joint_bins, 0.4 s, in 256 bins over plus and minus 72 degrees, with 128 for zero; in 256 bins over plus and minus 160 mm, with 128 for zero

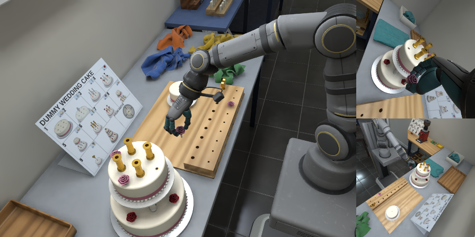R joints 37 13 37 109 33 44 -78, 478 70 290, 1 -1 -100, 57 82 0, 24, tips 13 20 105, 20 56 106, 5 58 106. Torso joints 588. Base. Camera 183 552 902, 37 -60 -71, -90 -42 -11

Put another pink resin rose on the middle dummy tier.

112 141 132 104 113 145 131 28 128 128 128 128 128 128 128 128 128 128 128 128 128
